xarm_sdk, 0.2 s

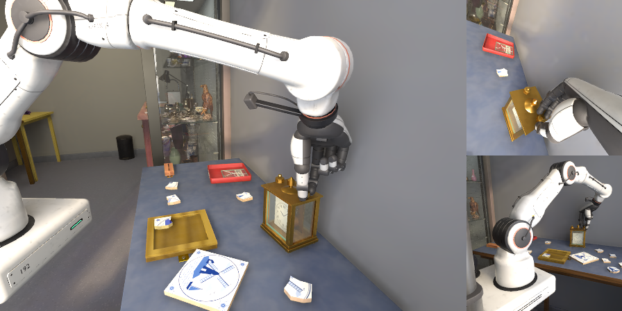R 774 81 158, -1 0 -100, 43 90 0, 16, tips 21 47 177, 34 84 179, 9 84 178, -14 57 94, -30 55 85. Base. Camera 627 -439 398, -4 95 -30, 100 4 -1
arm.set_servo_cartesian([773.5, 81.3, 158.1, -179.8, -0.7, 154.6])
arm.set_gripper_position(98)
arm.move_thumb(21.4, 46.6, 176.9)
arm.move_index(33.8, 83.8, 178.6)
arm.move_middle(9.0, 83.6, 178.3)
arm.move_ring(-14.3, 57.0, 94.0)
arm.move_little(-30.4, 55.2, 84.8)
base.move(0.0, 0.0, 0.0)

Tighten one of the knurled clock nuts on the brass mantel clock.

arm.set_servo_cartesian([772.5, 81.4, 158.1, -179.9, -0.3, 145.1])
arm.set_gripper_position(0)
arm.move_thumb(22.5, 54.6, 173.9)
arm.move_index(32.8, 80.8, 176.6)
arm.move_middle(9.0, 80.6, 176.3)
arm.move_ring(-14.3, 57.0, 90.0)
arm.move_little(-29.4, 56.2, 80.8)
